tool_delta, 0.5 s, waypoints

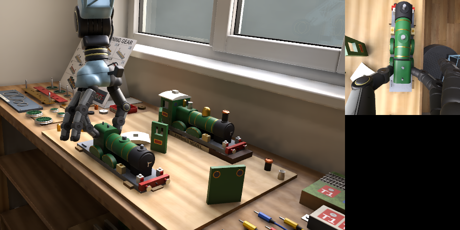R -155 311 825, 18 95 -26, -76 -4 -65, 40, tips 0 -33 176, 30 98 175, 0 30 178, -30 98 174. Camera 397, 2 30 95, 100 -7 0

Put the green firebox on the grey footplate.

R503499505503507500485t500505499i500500500m500493498r500500500
